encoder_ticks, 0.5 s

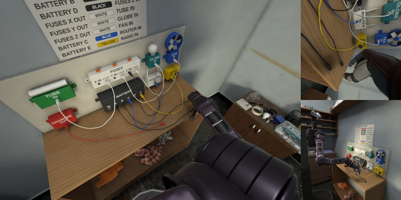R joints -20 36 25 96 8 -47 -9, 344 -553 887, -5 -62 -79, 99 -11 1, 12, tips 12 22 105, 13 57 106, 5 37 63, -8 34 55, -18 33 50. Torso joints 783. Base. Head -37 50. Camera 111 -50 1499, 51 -38 -77, -60 -80 0
1818,2459,2327,3142,2140,1518,1940,12,12,22,105,13,57,106,5,37,63,-8,34,55,-18,33,50,783,0,0,2048,1626,2621

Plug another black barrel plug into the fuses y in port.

1821,2455,2329,3140,2137,1521,1908,12,12,22,105,13,57,106,5,37,63,-9,34,55,-18,32,50,782,0,0,2048,1626,2621
